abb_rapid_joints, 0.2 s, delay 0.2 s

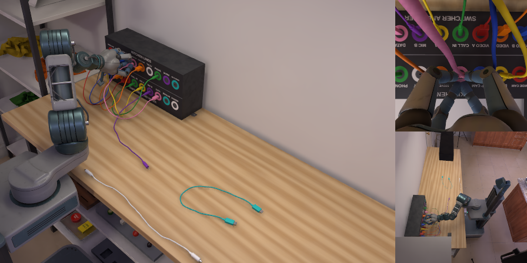R joints -4 -51 27 113 53 -10 -5, 713 258 181, 94 -2 -34, 25 70 66, 9, tips 0 -20 155, 20 0 156, 0 8 150, -9 0 151. Torso joints 573. Base. Camera -324 -940 1026, 63 48 -62, 64 -77 5
MoveAbsJ [-4.3,-51.2,27.0,112.8,52.9,-10.1,-4.9], vmax, fine, tool0;
g_MoveTo 8.6;
Set_thumb [0.0,-19.7,155.1];
Set_index [20.1,0.0,155.9];
Set_middle [0.0,7.9,150.3];
Set_ring [-8.8,0.0,150.6];
Set_torso [572.6];
Set_base [0.0,0.0,0.0];

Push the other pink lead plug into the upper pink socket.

MoveAbsJ [-3.9,-49.4,28.9,109.8,51.6,-11.4,-6.4], vmax, fine, tool0;
g_MoveTo 0.0;
Set_thumb [0.0,7.5,137.9];
Set_index [-22.0,0.0,123.9];
Set_middle [0.0,-19.5,127.6];
Set_ring [18.9,0.0,126.9];
Set_base [0.1,0.0,0.0];
